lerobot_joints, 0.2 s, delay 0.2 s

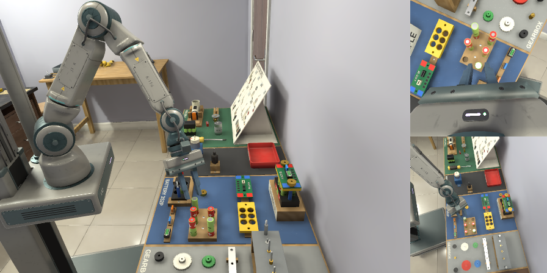R joints -18 30 -40 127 -22 14 78, 470 -208 85, 15 -46 -88, -95 -31 0, 27. Torso joints 490. Base. Camera 439 -854 623, 11 87 -48, 99 -16 -6
{"j1.pos": -18.0, "j2.pos": 29.8, "j3.pos": -39.8, "j4.pos": 127.0, "j5.pos": -22.3, "j6.pos": 13.9, "j7.pos": 77.8, "grip.pos": 25, "t1.pos": 489.5, "forward.pos": 0.0, "left.pos": 0.0, "turn_left.pos": 0.0}

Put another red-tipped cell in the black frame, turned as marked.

{"j1.pos": -17.6, "j2.pos": 32.5, "j3.pos": -39.3, "j4.pos": 127.3, "j5.pos": -21.6, "j6.pos": 11.3, "j7.pos": 78.4, "grip.pos": 25, "t1.pos": 489.5, "forward.pos": -0.1, "left.pos": 0.0, "turn_left.pos": 0.0}
